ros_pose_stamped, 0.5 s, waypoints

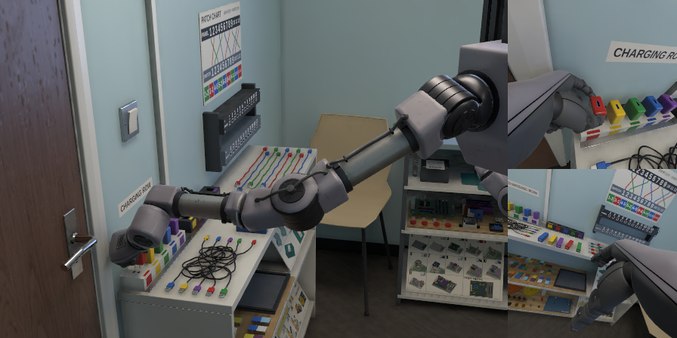R 499 -128 154, 8 40 -92, 86 44 26, 96, tips 15 -12 123, 26 105 124, 5 106 125, -16 106 122, -40 102 103. L 526 698 100, 44 -53 -73, -71 -70 7, 9, tips 20 -38 125, 24 -88 126, 5 -34 75, -11 -33 67, -26 -32 61. Base. Camera -758 1174 785, 80 -50 -34, -54 -84 -3
right_pose: {position: {x: 0.4985, y: -0.1282, z: 0.1536}, orientation: {x: -0.491, y: -0.846, z: -0.195, w: 0.068}}
right_gripper: {position: 0.0960}
right_thumb: {thumb_x: 0.0150, thumb_y: -0.0121, thumb_z: 0.1231}
right_index: {index_x: 0.0259, index_y: 0.1055, index_z: 0.1244}
right_middle: {middle_x: 0.0050, middle_y: 0.1064, middle_z: 0.1253}
right_ring: {ring_x: -0.0161, ring_y: 0.1062, ring_z: 0.1217}
right_little: {little_x: -0.0397, little_y: 0.1020, little_z: 0.1032}
left_pose: {position: {x: 0.5265, y: 0.6985, z: 0.1000}, orientation: {x: 0.861, y: -0.349, z: 0.325, w: 0.174}}
left_gripper: {position: 0.0087}
left_thumb: {thumb_x: 0.0204, thumb_y: -0.0376, thumb_z: 0.1247}
left_index: {index_x: 0.0243, index_y: -0.0884, index_z: 0.1257}
left_middle: {middle_x: 0.0050, middle_y: -0.0342, middle_z: 0.0755}
left_ring: {ring_x: -0.0106, ring_y: -0.0327, ring_z: 0.0672}
left_little: {little_x: -0.0259, little_y: -0.0323, little_z: 0.0610}
base: {forward: 0.0000, left: 0.0000, turn_left: 0.000}

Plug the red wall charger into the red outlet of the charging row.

right_pose: {position: {x: 0.4977, y: -0.1278, z: 0.1532}, orientation: {x: -0.491, y: -0.846, z: -0.195, w: 0.068}}
left_pose: {position: {x: 0.5261, y: 0.7007, z: 0.0961}, orientation: {x: 0.863, y: -0.349, z: 0.323, w: 0.172}}
left_gripper: {position: 0.0000}
left_thumb: {thumb_x: 0.0232, thumb_y: -0.0588, thumb_z: 0.1161}
left_index: {index_x: 0.0223, index_y: -0.0638, index_z: 0.1236}
left_middle: {middle_x: 0.0050, middle_y: -0.0341, middle_z: 0.0753}
left_ring: {ring_x: -0.0102, ring_y: -0.0326, ring_z: 0.0675}
left_little: {little_x: -0.0261, little_y: -0.0319, little_z: 0.0618}
base: {forward: 0.0001, left: -0.0002, turn_left: 0.000}
